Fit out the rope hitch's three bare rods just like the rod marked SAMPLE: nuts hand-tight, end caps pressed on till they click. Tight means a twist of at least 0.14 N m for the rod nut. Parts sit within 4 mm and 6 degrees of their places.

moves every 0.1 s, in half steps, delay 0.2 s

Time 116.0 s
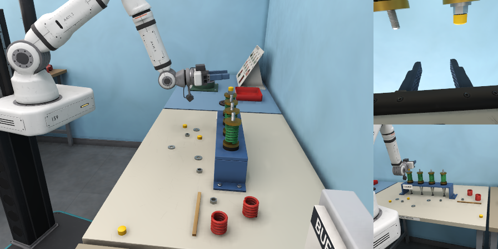C522 R541554516600497500500498600050e440476510

R485552566496482570500
R474566561494482571500
R465576556491484572500
R454584551487486574500
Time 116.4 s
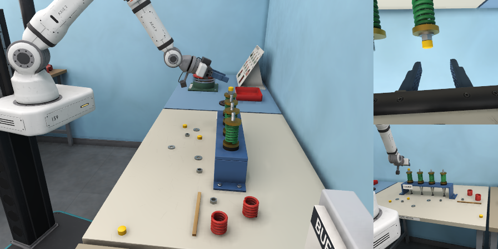C522 R540563530590543511489497599050e431466512

R445588546485486575500
R436592538484486577500
R430596528480488575500
R426600523483488570500
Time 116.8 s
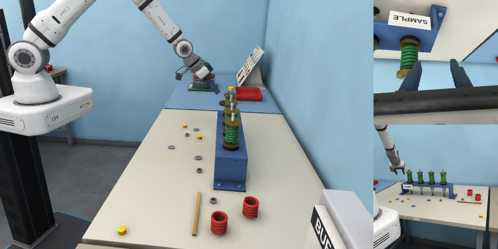C522 R530580540556582513480498598050e431467516

R430602514483490561500
R443604507486492547500
R459606502488496532500
R476600499493498519500
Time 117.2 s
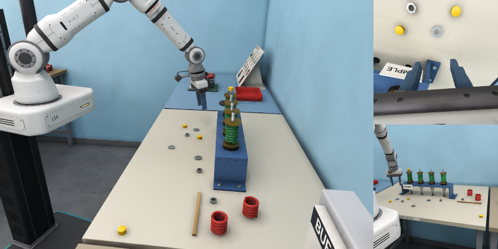C522 R516600544513599504473499596050e440479522

R487586500497500510500
R496560500
R498538499
R500518500
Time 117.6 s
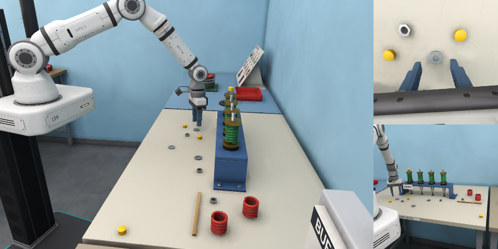C522 R512619544500600500472500596050e448494525

hold
hold
hold
R498504499
R498510499500500500489
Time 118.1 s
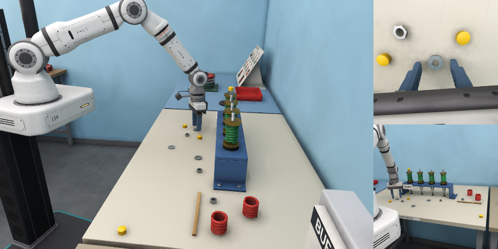C522 R512623544500600500472500596050e449498526

R498514499
R500512500
hold
hold
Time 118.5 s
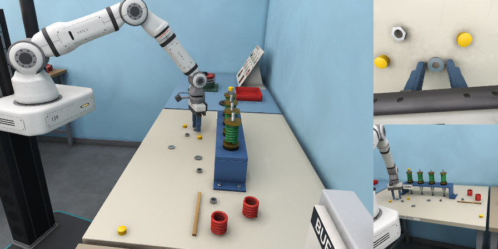C522 R512625544500600500472500596039e450499526

R500500500500500500461
hold
hold
hold
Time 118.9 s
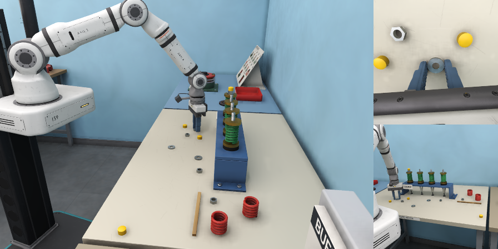C522 R512625544500600500472500596030e450500526

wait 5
R500502500
hold
hold
R500490500
R500476500
R504452496
R508432488500502500500
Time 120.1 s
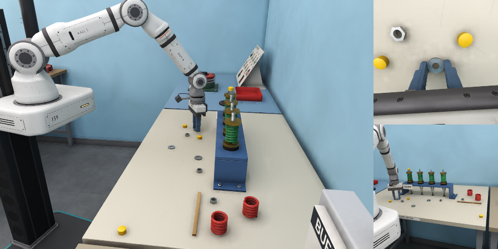C522 R512625544500600500472500596029e450499526

R516414477499504502500
R521406466499506502500
R525402459499508502500
R522402455499510502500
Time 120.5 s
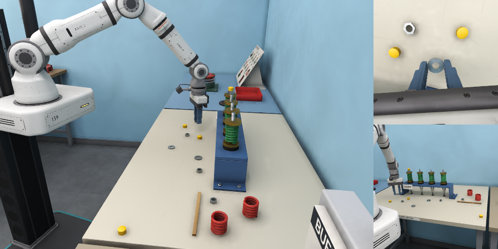C522 R513612542500600500473500596029e447491524

R524402452500510500500
R530406450500510500500
R536412446500510500500
R544418444499510502500
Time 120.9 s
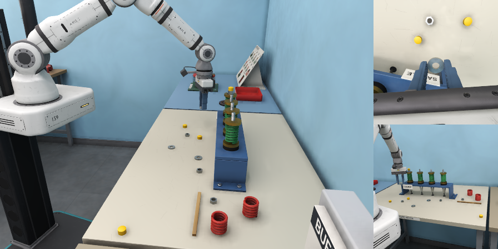C522 R518592533500600500480500598029e443482517

R550424440500512500500
R555430438500512500500
R557436435500512500500
R557440430498512499500
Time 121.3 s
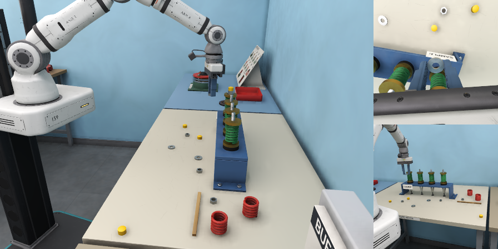C522 R527575521499600500487500599029e443480510

R549448433499512497500
R538458441499510497500
R529472456501508498500
R518484473
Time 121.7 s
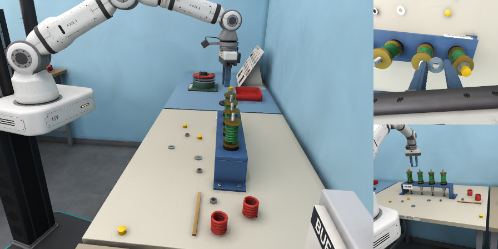C522 R538563508500600500495500600029e447486504

R507494486500502500500
R502496496
hold
hold
